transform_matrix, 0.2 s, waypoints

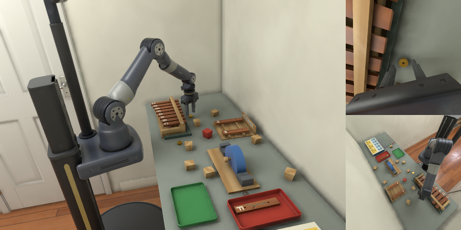R 560 227 40, -1 -1 -100, 94 35 -1, 44. Base. Camera -16 -1040 737, 30 84 -45, 92 -38 -9
matrix: -0.352 0.936 -0.009 0.560 0.936 0.352 -0.006 0.227 -0.002 -0.011 -1.000 0.040; gripper: 0.044
base: 0.000 0.000 0.000

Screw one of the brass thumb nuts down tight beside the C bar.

matrix: -0.269 0.963 -0.002 0.560 0.963 0.269 -0.008 0.226 -0.008 -0.004 -1.000 0.030
